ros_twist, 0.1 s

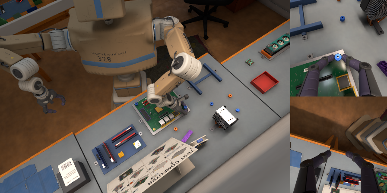R 309 -330 992, 0 0 -100, -71 70 0, 38, tips 0 -28 146, 0 27 147. L 311 345 842, -14 55 -82, 97 25 0, 15, tips 0 15 145, 0 -17 147. Base. Camera 762 171 1866, -47 -4 -88, 6 99 -8

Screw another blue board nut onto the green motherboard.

right_twist: {linear: {x: 0.000, y: 0.000, z: 0.000}, angular: {x: 0.00, y: 0.00, z: 0.00}}
right_gripper: {position: 0.038}
right_thumb: {thumb_x: 0.000, thumb_y: 0.000, thumb_z: 0.000}
right_index: {index_x: 0.000, index_y: 0.000, index_z: 0.000}
left_twist: {linear: {x: 0.000, y: 0.000, z: 0.000}, angular: {x: 0.00, y: 0.00, z: 0.00}}
left_gripper: {position: 0.019}
left_thumb: {thumb_x: 0.000, thumb_y: 0.000, thumb_z: 0.000}
left_index: {index_x: 0.000, index_y: 0.000, index_z: 0.000}
cmd_vel: {linear: {x: 0.000, y: 0.000}, angular: {z: 0.00}}
